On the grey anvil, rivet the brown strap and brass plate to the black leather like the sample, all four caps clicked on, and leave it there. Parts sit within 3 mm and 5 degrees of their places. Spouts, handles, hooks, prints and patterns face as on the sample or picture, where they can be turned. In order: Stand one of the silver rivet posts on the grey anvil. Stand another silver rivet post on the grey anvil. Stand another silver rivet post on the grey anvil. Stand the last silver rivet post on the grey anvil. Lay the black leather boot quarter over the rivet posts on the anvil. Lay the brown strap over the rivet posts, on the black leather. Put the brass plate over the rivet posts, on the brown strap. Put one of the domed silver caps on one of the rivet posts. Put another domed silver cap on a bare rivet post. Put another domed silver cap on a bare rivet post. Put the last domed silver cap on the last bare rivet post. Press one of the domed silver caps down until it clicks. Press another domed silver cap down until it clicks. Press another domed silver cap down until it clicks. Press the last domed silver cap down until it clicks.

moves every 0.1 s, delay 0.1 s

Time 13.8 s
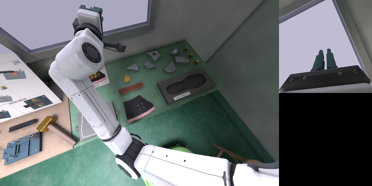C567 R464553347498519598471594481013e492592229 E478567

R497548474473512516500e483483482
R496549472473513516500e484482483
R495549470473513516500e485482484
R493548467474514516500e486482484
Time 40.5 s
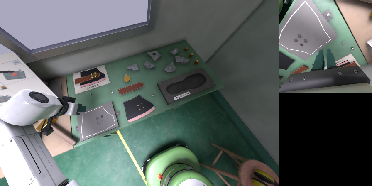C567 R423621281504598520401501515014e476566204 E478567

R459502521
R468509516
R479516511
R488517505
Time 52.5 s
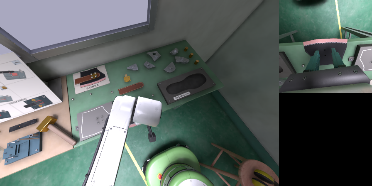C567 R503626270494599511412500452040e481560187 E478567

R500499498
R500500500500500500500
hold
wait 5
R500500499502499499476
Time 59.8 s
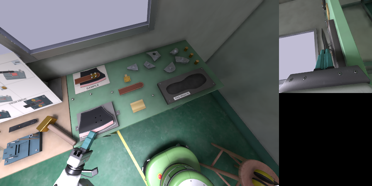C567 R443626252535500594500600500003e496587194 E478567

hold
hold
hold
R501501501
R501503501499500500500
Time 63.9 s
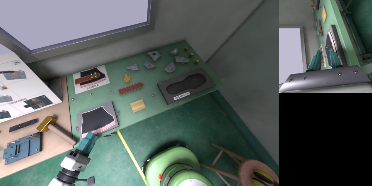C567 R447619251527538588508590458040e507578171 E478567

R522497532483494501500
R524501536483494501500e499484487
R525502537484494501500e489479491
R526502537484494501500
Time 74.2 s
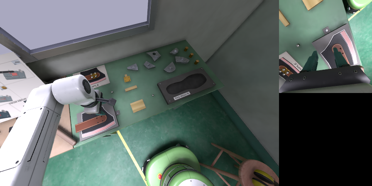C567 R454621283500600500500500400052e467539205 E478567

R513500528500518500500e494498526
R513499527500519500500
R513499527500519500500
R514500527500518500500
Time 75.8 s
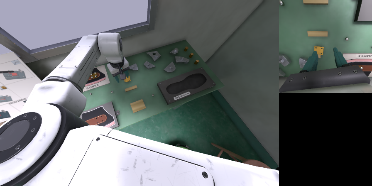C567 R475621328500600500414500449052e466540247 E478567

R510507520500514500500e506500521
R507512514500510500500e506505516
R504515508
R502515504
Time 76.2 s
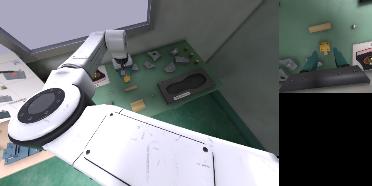C567 R479625335500600499406500466052e469541257 E478567

R500510501
hold
hold
hold
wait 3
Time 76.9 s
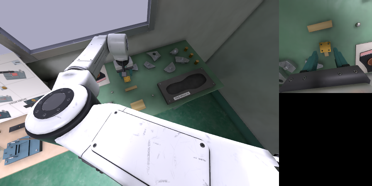C567 R479629336500600500406500466052e470544258 E478567

R501504498500502500500
R502508496500504500500
R502511495500505500500
R501512496501505500500
R500512497
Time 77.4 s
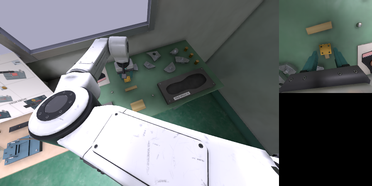C567 R479632335500600499404500471052e470546257 E478567

R500511498500501500500
R500506500
hold
R500500500
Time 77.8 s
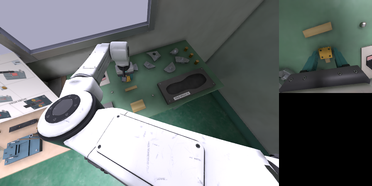C567 R479636334500600500404500473052e470549257 E478567

hold
hold
R500499500500500500482
hold
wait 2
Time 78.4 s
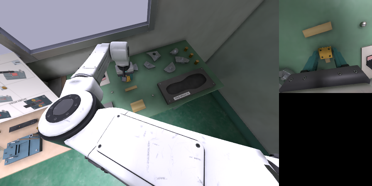C567 R479636334500600500404500473045e470549257 E478567

hold
hold
R500500500500500500492
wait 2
R500491500
R500481499e495485496
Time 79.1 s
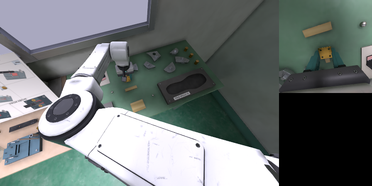C567 R479636334500600500404500473040e471549257 E478567

R496468492
R492462483500499500500
R485471469500498500500
R479487456500498500500
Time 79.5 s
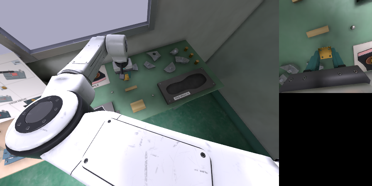C567 R478625331500600500404500473040e467541252 E478567

R475498449500498500500e491492449
R474500448499498500500e495496451
R474500449499498500500e500507448
R474500448500497500500
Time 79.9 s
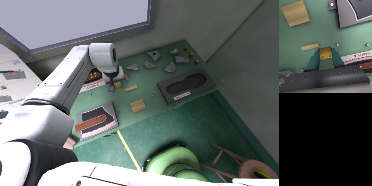C567 R468621311500600500405500470040e464538232 E478567

R475500448500497500500
R475499448499498500500
R475500449499498500500
R475500449500498500500
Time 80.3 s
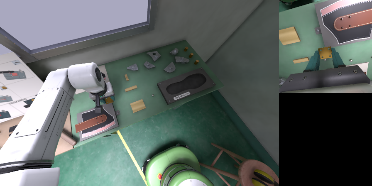C567 R456621287500600500406500466040e467539206 E478567

R476502453500498500500e511496462
R479504459500498500500e510497471
R487510474e507502483
R495514488
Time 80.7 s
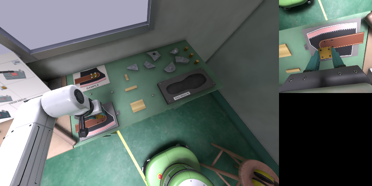C567 R447622270500600500407500464040e470538195 E478567

R499510498
hold
R500500500
hold
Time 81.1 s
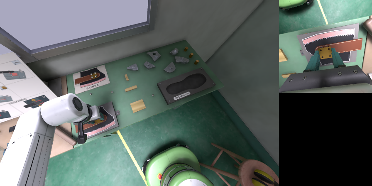C567 R446626267500600500407500463040e471540193 E478567

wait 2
R500503500
R500506500
R501508500
R501507500
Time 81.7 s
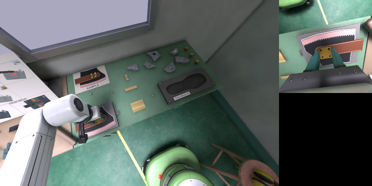C567 R446628267500600500407500463040e471541193 E478567

R500506500
R500505500
R500503500
hold
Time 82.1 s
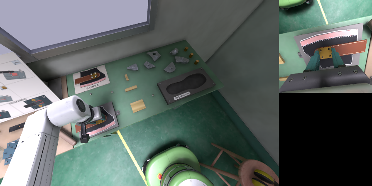C567 R446631267500600500407500463040e471543194 E478567

hold
hold
R500499500500500500510
R500499500500500500507
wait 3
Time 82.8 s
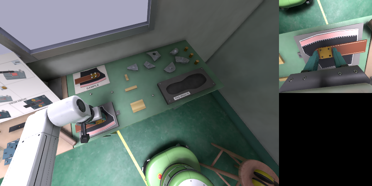C567 R446631267500600500407500463050e471543194 E478567

hold
hold
hold
R501492501500500500474
R501485503
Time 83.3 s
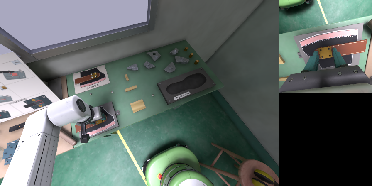C567 R446630267500600500407500463042e471543194 E478567

R503478514503502500500
R506477528506504501500e495490508
R510483542508507502500
R511493550509508503500
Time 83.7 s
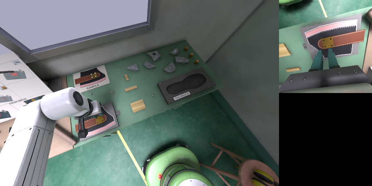C567 R448621278498600507405501469021e469540197 E478567

R512499554510509503500
R512499554511509503500e495512525
R512498554511509502500e495510527
R512500551510508502500
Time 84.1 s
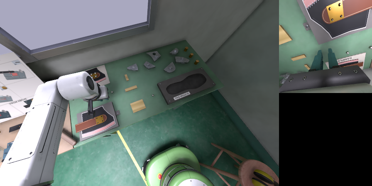C567 R453621297496598520402501480021e468543205 E478567

R509507540508507502500
R506513527506505502500
R503516513
R502515505
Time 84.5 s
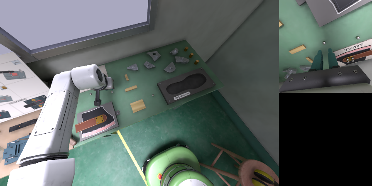C567 R456624312497595530401500489021e467549214 E478567

R500510501
hold
hold
hold
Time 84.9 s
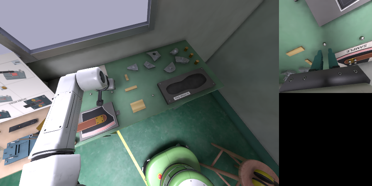C567 R456628313496595530401500488021e468552216 E478567

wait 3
R500504500
R500510500
R501515500
R500515500e502506502
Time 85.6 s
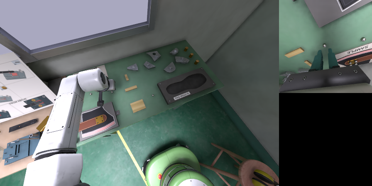C567 R456631313496595530401500488021e468553216 E478567

R500514500e501504503
R500511500
R501506500
hold
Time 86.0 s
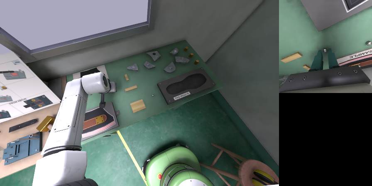C567 R456636313496595530401500488021e469556217 E478567

hold
R500499500500500500479
hold
hold
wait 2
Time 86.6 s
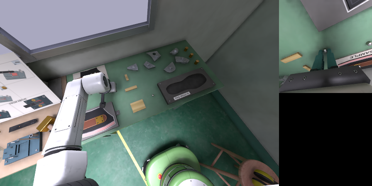C567 R456636313496595530401500488013e469556217 E478567

hold
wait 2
R500493500
R500484499
R499469496
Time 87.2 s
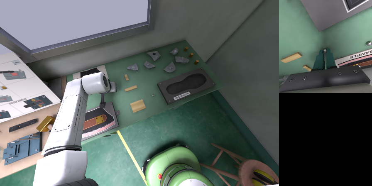C567 R456635313496595530401500488012e469555217 E478567

R499461491500501500500
R497467475500505500500e499480473
R496482460500510500500e505486461
R494493450500512499500
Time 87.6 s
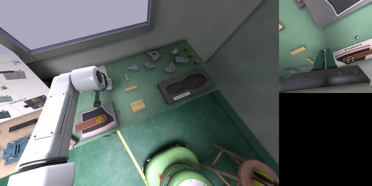C567 R456622308497595530400500491012e467548210 E478567

R494498447500512499500
R494500447500512500500
R494500448500512500500e519497457
R494501450500511500500e518496464
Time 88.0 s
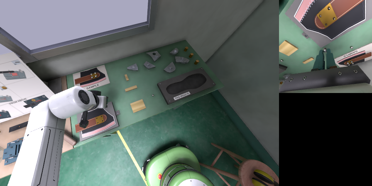C567 R453620287502595531400500508012e473547191 E478567

R495502454500510500500
R497506469500507500500
R498510485
R499508496499501500500
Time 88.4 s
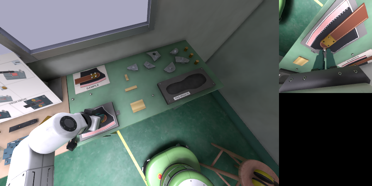C567 R451622268507595531403500523012e481548178 E478567

R500503499
hold
R500500500
hold
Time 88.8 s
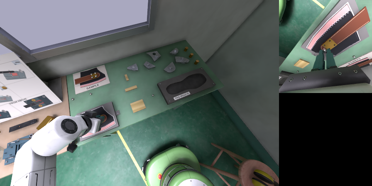C567 R451624268507595530403500523012e481548178 E478567

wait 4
R500504500
R500508500
R500509500
R500507500
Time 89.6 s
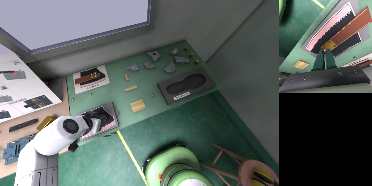C567 R451626268507595530403500523012e481549178 E478567

R500505500
R500503500
R500503500
R500503500
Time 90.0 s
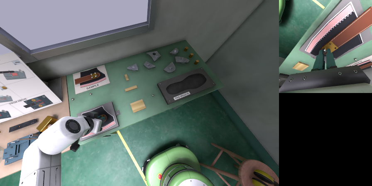C567 R450628268507595530403500523012e481550179 E478567

hold
hold
R500501500500500500510
R500501500500500500508
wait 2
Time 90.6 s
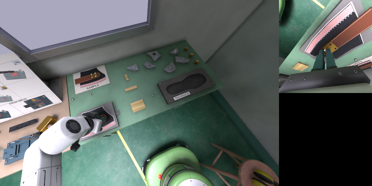C567 R450628268507595530403500523015e482551179 E478567

hold
hold
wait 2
R500493501
R499485503500499500500
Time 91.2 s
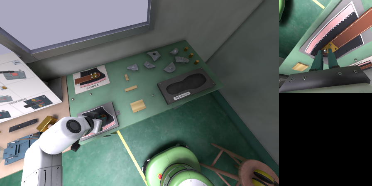C567 R450629268507595530403500523020e482551179 E478567

R493480510500496500500e492488506
R487481520500492500500e487489515
R479487531500487500500e482492526
R475494537500484500500e481498534
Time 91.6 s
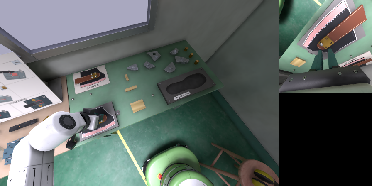C567 R448622272505595530402500517020e479547181 E478567

R472499540500483500500e481500539
R472500541500483500500e483500541
R472500541500482500500e485500542
R472499541501482501500e487499542
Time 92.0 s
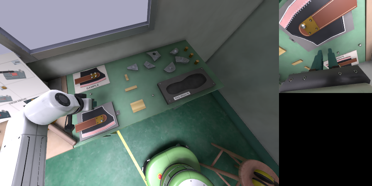C567 R437620288499595530400500494020e471546197 E478567

R473501539501483501500e489500543
R474502536500484501500e491499543
R481508527500488500500
R488514518500492501500
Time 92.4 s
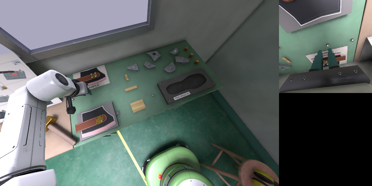C567 R425621304491595529405500470020e466546215 E478567

R494517508
R497515503
R499509500
hold
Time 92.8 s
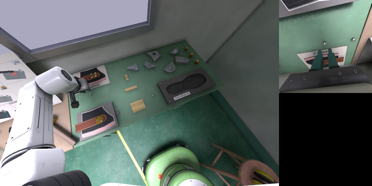C567 R422627309488595528407500463020e466550223 E478567

hold
hold
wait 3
R500505500
R500510501
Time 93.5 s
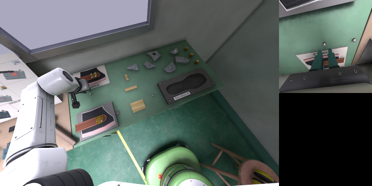C567 R422628309488595529407500463020e466550222 E478567

R501515501
R501516500
R500514499
R500510500
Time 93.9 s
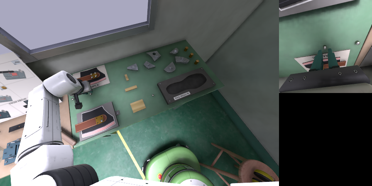C567 R422633310488595529407500463020e467553224 E478567

R500506500
R500502500
hold
hold
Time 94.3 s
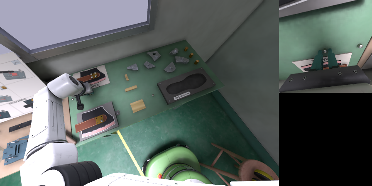C567 R422636310488595529407500463020e468555225 E478567

hold
R500500500500500500480
hold
hold
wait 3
